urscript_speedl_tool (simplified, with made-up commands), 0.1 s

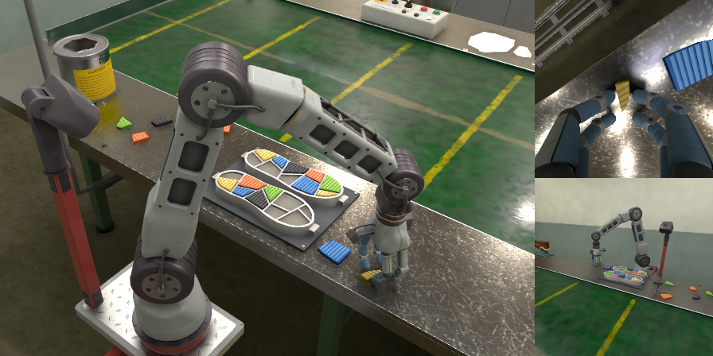R 249 861 778, 0 100 0, -38 0 92, 23, tips 18 -19 147, 18 20 146, -18 20 146, -18 -20 146. Camera 879, 1 62 78, 100 -2 0

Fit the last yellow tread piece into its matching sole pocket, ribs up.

speedl(in_tool([0.000, 0.001, 0.011, 0.00, 0.00, 0.00]), a=5)
rq_move(233)
set_thumb([0.000, 0.013, 0.000])
set_index([0.000, 0.000, 0.000])
set_middle([0.000, 0.000, 0.000])
set_ring([0.000, 0.000, 0.000])
